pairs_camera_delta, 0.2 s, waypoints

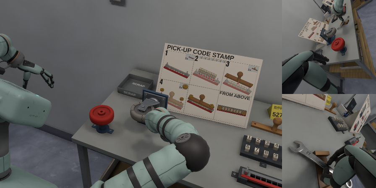R 148 229 1060, -4 80 60, 100 8 -4, 3, tips 15 28 91, 15 49 92, 5 37 53. L -391 -28 1060, -3 80 60, -96 14 -24, 81, tips 13 10 103, 18 -89 104, 3 -90 105. Base. Camera 1682, 3 -80 -60

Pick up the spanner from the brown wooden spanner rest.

R: position x=+1 y=-7 z=-1 grip=-3 thumb thumb_x=+1 thumb_y=+5 thumb_z=-2 index index_x=+1 index_y=-4 index_z=-2 middle middle_x=+0 middle_y=+0 middle_z=+0 | L: position x=+0 y=+0 z=+0 thumb thumb_x=+0 thumb_y=+0 thumb_z=+0 index index_x=+0 index_y=+0 index_z=+0 | base forward=+0 left=+0 turn_left=+0.0
